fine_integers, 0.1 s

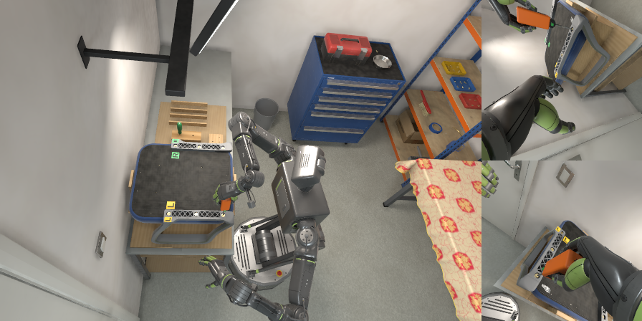R 381 17 1219, -2 -1 -100, 100 -6 -2, 36, tips 15 22 124, 21 72 126, 4 73 125, -13 65 121, -27 68 109. L 488 305 1166, 58 0 -81, 2 100 1, 73, tips 15 -3 125, 21 -91 126, 4 -91 125, -13 -91 122, -27 -92 108. Base. Camera 567 560 2486, -19 -50 -84, -98 15 13
38079,1682,121881,-22841,-21415,344,3564,1502,2191,12394,2082,7174,12551,397,7335,12482,-1347,6456,12068,-2742,6774,10903,48761,30518,116598,295,25195,81,7323,1463,-255,12454,2131,-9091,12550,391,-9066,12547,-1262,-9133,12154,-2734,-9231,10806,0,0,0

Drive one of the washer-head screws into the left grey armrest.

38000,1605,121061,-22816,-21394,519,2039,1794,6497,10591,2048,4558,11734,409,6007,12087,-1234,6063,11967,-2734,6762,10901,48809,30509,116581,301,25201,97,7293,1459,-182,12465,2136,-9085,12553,395,-9085,12549,-1264,-9069,12140,-2733,-9214,10788,12,2,2
